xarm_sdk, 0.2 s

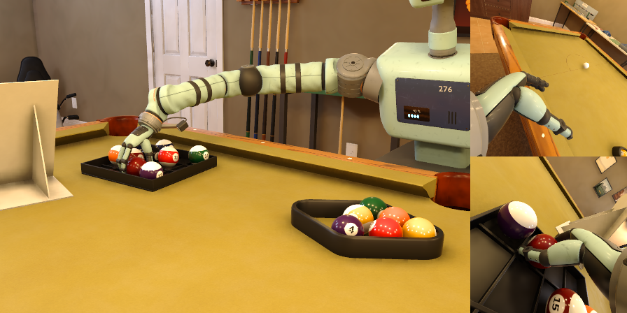R 691 -539 24, 13 -6 -99, 99 4 13, 28, tips 55 22 97, 18 70 106, 3 54 106. L 244 471 273, 80 -38 -47, -22 -91 35, 81, tips 13 10 103, 18 -89 104, 3 -89 105. Base. Camera 1389 412 379, -73 -63 -27, -66 75 0
right.set_servo_cartesian([691.1, -539.3, 24.2, 172.7, 4.0, 91.8])
right.set_gripper_position(292)
right.move_thumb(55.3, 21.7, 97.2)
right.move_index(18.2, 69.9, 106.0)
right.move_middle(3.1, 54.1, 106.3)
left.set_servo_cartesian([244.0, 471.2, 272.7, 143.2, -54.0, 17.6])
left.set_gripper_position(850)
left.move_thumb(12.7, 10.3, 103.3)
left.move_index(17.8, -89.0, 104.3)
left.move_middle(3.4, -89.5, 105.3)
base.move(0.0, 0.0, 0.0)

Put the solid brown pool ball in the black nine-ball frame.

right.set_servo_cartesian([690.9, -539.4, 41.2, 172.6, 4.0, 91.8])
right.set_gripper_position(134)
right.move_thumb(50.6, 29.5, 97.9)
right.move_index(18.4, 65.0, 106.0)
right.move_middle(3.7, 49.2, 104.3)
